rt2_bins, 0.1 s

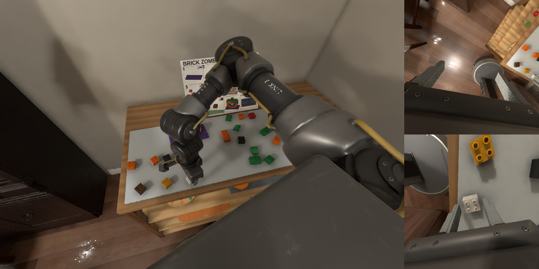R 370 -134 39, 0 0 -100, 100 5 0, 48. L 495 405 376, 0 0 -100, 0 -100 0, 110. Base. Head -30 50. Camera 117 -38 619, 56 -32 -77, -50 -87 0

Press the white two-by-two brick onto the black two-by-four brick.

0 128 128 125 128 128 128 144 128 128 128 128 128 128 0 128 128 128 128 128
